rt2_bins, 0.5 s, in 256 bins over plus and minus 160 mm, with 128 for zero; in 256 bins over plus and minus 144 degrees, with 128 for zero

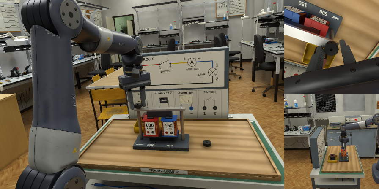R 485 -26 1036, 0 0 -100, -72 69 0, 36. Camera -216 -352 1294, 88 38 -27, 37 -92 -10

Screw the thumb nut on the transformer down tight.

0 128 129 128 128 128 172 171
